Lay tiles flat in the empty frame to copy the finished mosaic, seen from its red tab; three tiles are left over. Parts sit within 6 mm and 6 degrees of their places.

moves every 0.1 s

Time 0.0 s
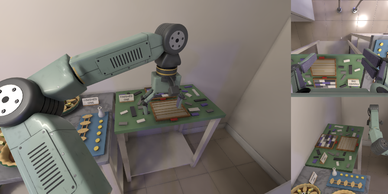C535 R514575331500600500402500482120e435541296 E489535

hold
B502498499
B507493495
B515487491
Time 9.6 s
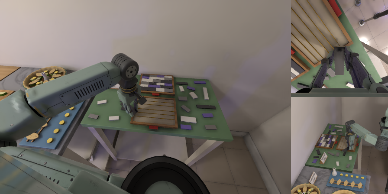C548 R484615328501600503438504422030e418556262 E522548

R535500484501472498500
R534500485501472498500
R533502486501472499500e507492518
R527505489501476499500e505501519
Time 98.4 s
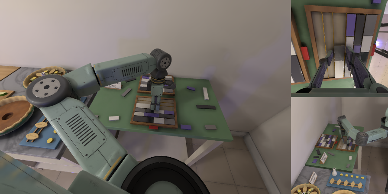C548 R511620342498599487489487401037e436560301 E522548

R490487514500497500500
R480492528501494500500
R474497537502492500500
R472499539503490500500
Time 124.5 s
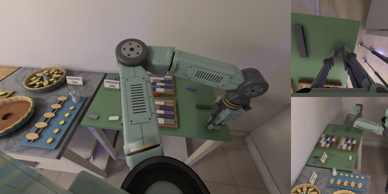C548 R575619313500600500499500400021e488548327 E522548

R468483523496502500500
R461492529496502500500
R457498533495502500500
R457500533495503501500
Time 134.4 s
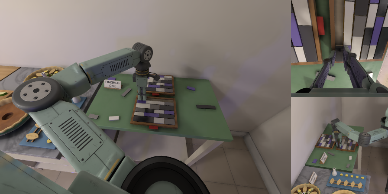C548 R494621356499600491489491401021e432559296 E522548

R499503501
R499502501
R499501501
hold
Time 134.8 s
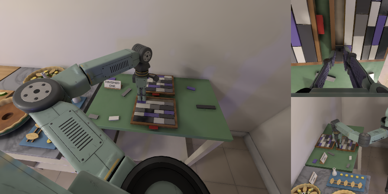C548 R493622357499600491489491401021e432560296 E522548

R500500501
hold
hold
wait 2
R500500500500500500510
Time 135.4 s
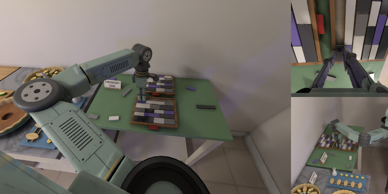C548 R493622357499600491489491401021e432560296 E522548

R500500500500500500507
hold
hold
R500498500
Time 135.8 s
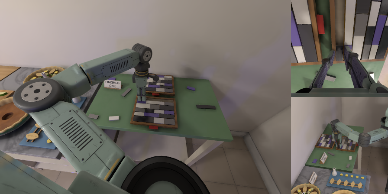C548 R493621357499600491489491401028e432560296 E522548

R500491500
R500487500
R500491500e499506501
Re498519504
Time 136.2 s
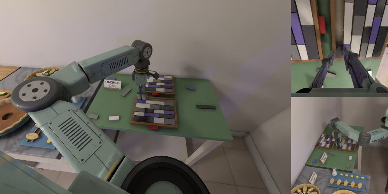C548 R493618357499600491489491401028e432560296 E522548

R500501500500500500507e497524504
R488499495e491515492
R470497487501501500500e483502475
R457497480502502500500e477494460
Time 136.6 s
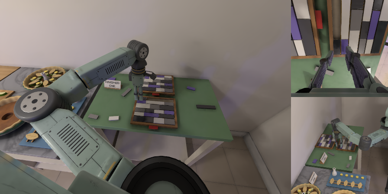C548 R487617354499600492488492401035e428566292 E522548

R453498478502503500500
R451500477501503500500
R451500477501503500500
R451500477502503500500
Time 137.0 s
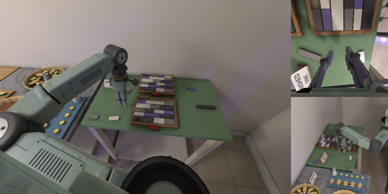C548 R466617345499600495484495401035e419566272 E522548

R451500477502503500500
R450501477501502500500
R451500478501502500500
R454501479501503500500
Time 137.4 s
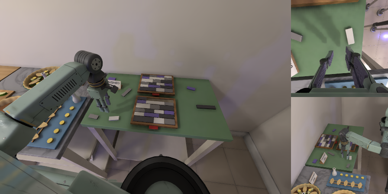C548 R445617335500600498480498402035e414569252 E522548

R456503480501503500500
R466507484501502500500
R479510491501501500500e499516485
R491510496501501501500e499518493
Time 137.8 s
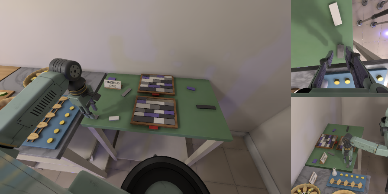C548 R430619328501600500477500403035e413574241 E522548

R497508499
hold
R500501500
hold
hold
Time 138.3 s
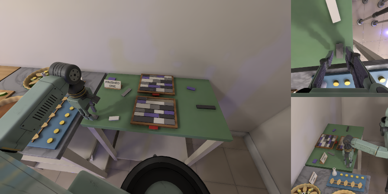C548 R429622328500600500477500403035e413577240 E522548

R501506500e499511502
R501511500e500516500
R501510500
R500505500
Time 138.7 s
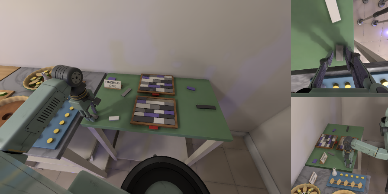C548 R430625328500600500477500403035e413581240 E522548

hold
R500501500
hold
hold
R500500500500500500480
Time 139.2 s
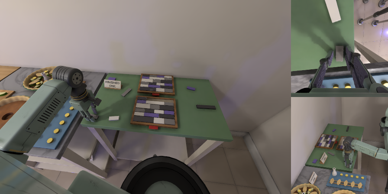C548 R430625328500600500477500403035e413581240 E522548

hold
hold
hold
hold
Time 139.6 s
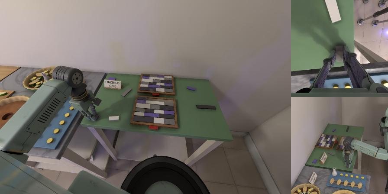C548 R430625328500600500477500403021e413581240 E522548

hold
R500499500500500500493
R500490500500500500504
R502481500
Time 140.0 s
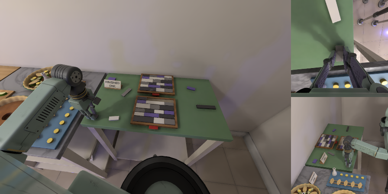C548 R430622328500600500477500403021e413580240 E522548

R515478505499500500500e502457506
R530480511499499500500e504448514
R542487515499498500500e504467524
R548495517499498499500
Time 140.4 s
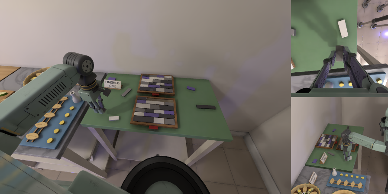C548 R444616333499600499478499402021e415565247 E522548

R551500519498498500500
R551500519498498500500
R552500519498497500500
R551500518
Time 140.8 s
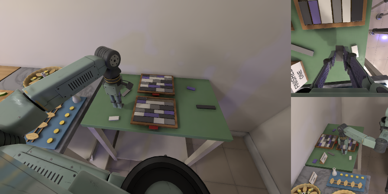C548 R466616341499600495482495402021e418561265 E522548

R552500519499498500500
R551500518499497500500
R550500518499497499500
R550500519499498499500
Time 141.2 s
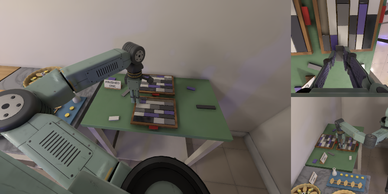C548 R488616349499600493486493401021e426558284 E522548

R548501518499498500500
R543503516499498500500
R531506511499498500500
R520508507
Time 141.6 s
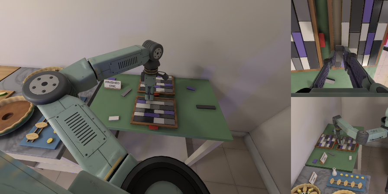C548 R505618354498600491489491401021e436557300 E522548

R509508503
R503505501
hold
R500501500
hold
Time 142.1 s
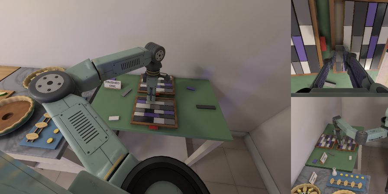C548 R506620355499600491489491401021e438558302 E522548

hold
R500503500
R500506500
R499505500
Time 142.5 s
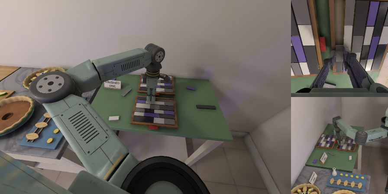C548 R506621355499600491489491401021e438559302 E522548

R499503501
hold
R499501501
hold
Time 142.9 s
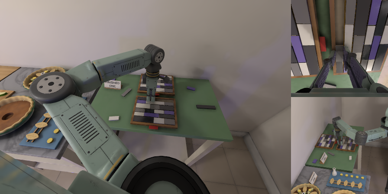C548 R506622355499600491489491401021e437560302 E522548

hold
hold
R500500500500499500510
R500500500500500500507
hold
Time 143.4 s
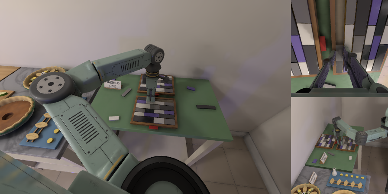C548 R506622355499600491489491401025e437560302 E522548

R500500500500500500500
R500499501
R500493500
R503487501500500500507
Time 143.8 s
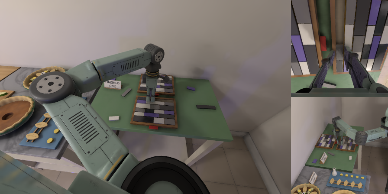C548 R506620355499600491489491401028e438559302 E522548

R518488507500502500500
R536493514501504500500
R547497518502505500500
R551499519502505499500
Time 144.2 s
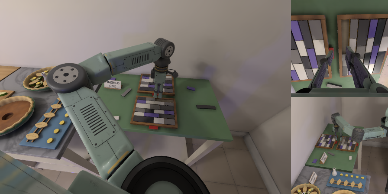C548 R519617360498600492484492402035e447557311 E522548

R551500519502506499500
R552501519502506499500
R553500520502506499500
R551500519503506500500
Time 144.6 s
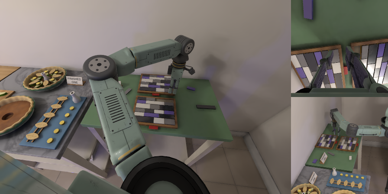C548 R541617369499600494476494403035e466558323 E522548

R552500520503506499500
R551501520503506499500
R548502519503506499500
R544504517503506499500
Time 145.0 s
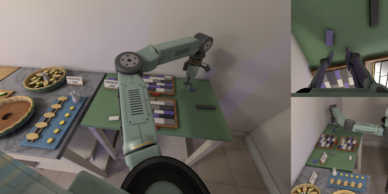C548 R563617377499600498467498406035e487560331 E522548

R530508511502505499500
R517511507502504499500
R506510504
R502506501
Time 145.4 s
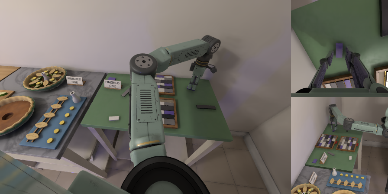C548 R572621380500600500462500408035e496562332 E522548

hold
hold
hold
R501506500
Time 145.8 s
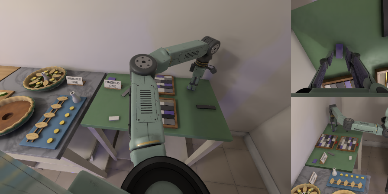C548 R572622380500600500462500408035e495563332 E522548

R502512500500501500500
R501511500
R500505500
R500501500
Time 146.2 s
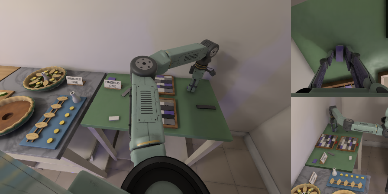C548 R573625380500600500461500408035e496564333 E522548

hold
hold
R500501500
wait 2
R500500500500500500480
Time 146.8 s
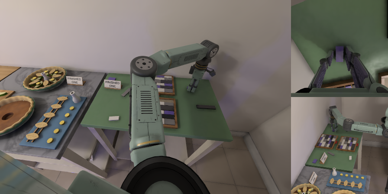C548 R573626380500600500461500408035e496565333 E522548

hold
hold
hold
hold
